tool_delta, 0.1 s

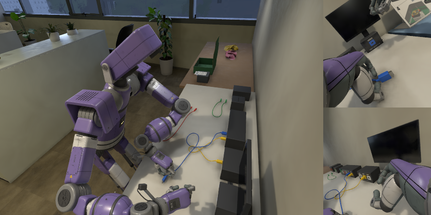R 43 678 421, 19 60 78, 97 -21 -8, 9, tips 17 30 107, 18 64 108, 6 44 74, -10 40 67. L -17 813 563, 20 97 -17, -86 26 44, 8, tips 17 -30 106, 18 -64 107, 6 -44 74, -10 -40 66. Base. Camera 817, -3 57 82, 100 6 0

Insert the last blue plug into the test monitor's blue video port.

R500500500500500500501t500500500i500500500m500500500r500500500 L500500500500500500495t500497500i500505500m500500500r500500500 B500500500
